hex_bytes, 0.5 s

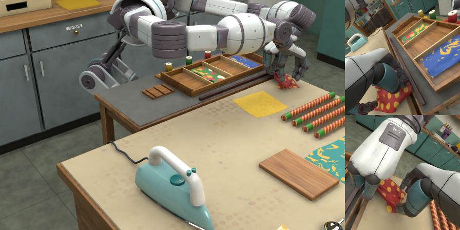R 483 759 1592, -1 100 0, 91 1 42, 45, tips 20 24 153, 31 91 155, 5 89 155. L 430 774 1687, -1 100 0, 84 1 54, 0, tips 22 -51 152, 30 -68 154, 6 -63 152. Base. Camera 808, 0 51 86, 100 0 0

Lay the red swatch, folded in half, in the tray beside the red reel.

7D276D7EF8387FB832A3C80A81680B7F97F08037FF80F7FD800800800800800800FFF800800800800800800800800800800800800
